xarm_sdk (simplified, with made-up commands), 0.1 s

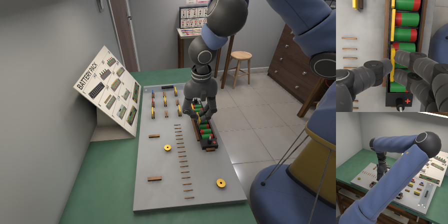R 589 -427 916, -10 -7 -99, -87 49 5, 0, tips 0 -10 176, 15 11 177, -15 11 177. Base. Camera 930 -92 1332, -40 -66 -64, -83 55 -5
arm.set_servo_cartesian([589.0, -426.9, 916.4, 176.9, -6.5, -119.3])
arm.set_gripper_position(0)
arm.move_thumb(0.0, -10.0, 175.7)
arm.move_index(15.2, 10.7, 177.4)
arm.move_middle(-15.2, 11.2, 177.3)
base.move(0.0, 0.0, 0.0)

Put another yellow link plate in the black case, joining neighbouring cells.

arm.set_servo_cartesian([589.3, -428.4, 911.4, 176.1, -5.7, -119.9])
arm.move_thumb(0.0, 16.3, 160.4)
arm.move_index(15.2, -9.7, 167.0)
arm.move_middle(-15.2, -9.0, 167.5)
